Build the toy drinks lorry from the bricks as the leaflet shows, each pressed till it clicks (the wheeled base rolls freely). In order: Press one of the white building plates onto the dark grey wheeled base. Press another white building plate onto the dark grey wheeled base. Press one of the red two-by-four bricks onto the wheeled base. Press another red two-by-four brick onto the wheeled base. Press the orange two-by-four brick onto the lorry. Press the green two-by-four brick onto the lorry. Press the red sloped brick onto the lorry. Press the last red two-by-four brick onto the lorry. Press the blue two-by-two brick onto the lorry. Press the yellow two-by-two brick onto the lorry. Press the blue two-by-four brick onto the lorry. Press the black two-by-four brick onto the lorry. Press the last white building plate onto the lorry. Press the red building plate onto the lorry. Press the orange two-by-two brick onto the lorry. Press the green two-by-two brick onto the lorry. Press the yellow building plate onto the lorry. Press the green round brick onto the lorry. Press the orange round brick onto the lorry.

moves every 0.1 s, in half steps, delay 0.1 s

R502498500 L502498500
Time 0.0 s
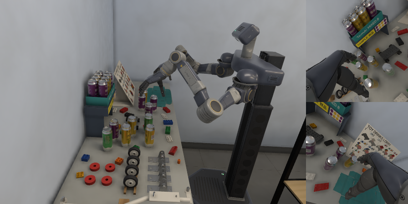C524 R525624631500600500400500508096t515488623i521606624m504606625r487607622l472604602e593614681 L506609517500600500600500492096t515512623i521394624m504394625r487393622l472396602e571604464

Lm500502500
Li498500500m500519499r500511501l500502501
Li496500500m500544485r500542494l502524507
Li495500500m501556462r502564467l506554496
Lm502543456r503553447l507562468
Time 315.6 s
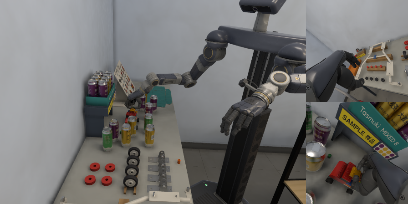C524 R477655558499600499400499502008t517530607i518562608m506545562r490542556l478542551e568614603 L571592404469593479578537551042t515481624i524425626m507425626r490460566l479461560e684544407

R486514479500500498500
R489516485
R496512496
R502506502t500504497r500501500
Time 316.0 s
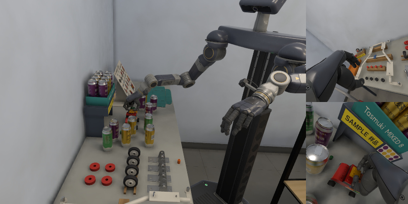C524 R474658556500600500400500502008t517530607i518562608m506545562r490542556l478542551e565614601 L571592404469593479578537551042t515481624i524425626m507425626r490460566l479461560e684544407

hold
hold
hold
hold
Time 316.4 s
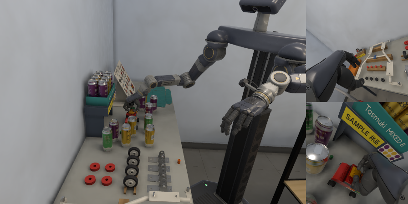C524 R474658556500600499400500502008t517531606i518562608m506545562r490543556l478542551e566614601 L572592404469593479578537551042t515481624i524425626m507425626r490460566l479461560e684544407

R502502500
R502504502500502500500
R502504502
R502504502e498498502
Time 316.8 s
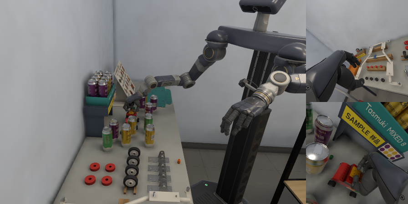C524 R474659556500600499400500503008t517531606i518562608m506545562r490543556l478542551e566615600 L571592404469593479578537551042t515481624i524425626m507425626r490460566l479461560e684544407

R502504502e498498504
hold
R502502500
hold
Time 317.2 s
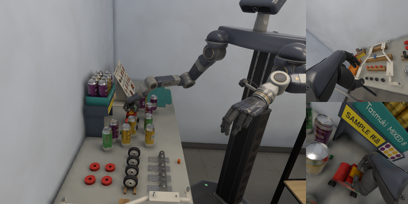C524 R474660556500600499400500503008t517531606i518563608m506545562r490543556l478542551e566614601 L571592404469593479578537551042t515481624i524425626m507425626r490460566l479461560e684544407

hold
R500502502
hold
R502504502
R504508502
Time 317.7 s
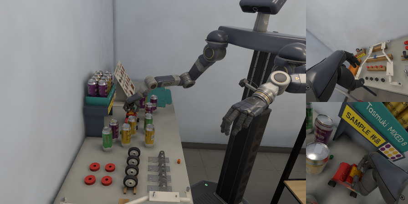C524 R474660555500600499400500503008t517531606i518563608m506545562r490543556l478542551e566614601 L572592404469593479578537551042t515481624i524425626m507425626r490460566l479461560e684545407

R504512504
R506516503502500498500
R508520503
R508522501502500496500
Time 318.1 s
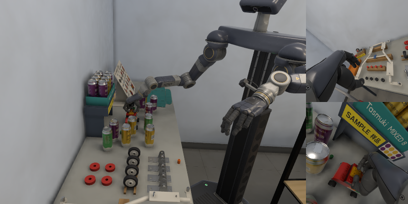C524 R475661556499600500400499503008t517531605i518563607m506545562r490543556l478542551e566615600 L572592404469593479578537551042t515481624i524425626m507425626r490460566l479461560e684545407

R510522503
R510526503
R512530503501500494500
R512536503
